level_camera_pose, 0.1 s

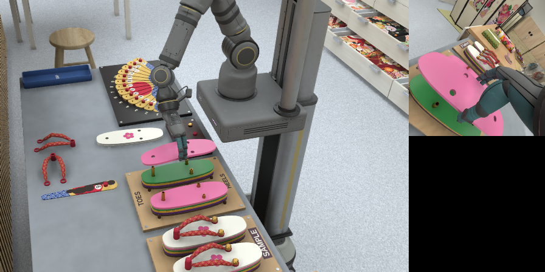R -37 864 1099, 4 100 0, 33 -1 -94, 75, tips 13 -3 104, 18 84 105, 3 85 105. Base. Camera 984, 3 60 80, 100 -5 0
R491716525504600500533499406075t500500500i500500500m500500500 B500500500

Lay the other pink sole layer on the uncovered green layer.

R491718525503600500533499406060t500504501i500498500m500499500
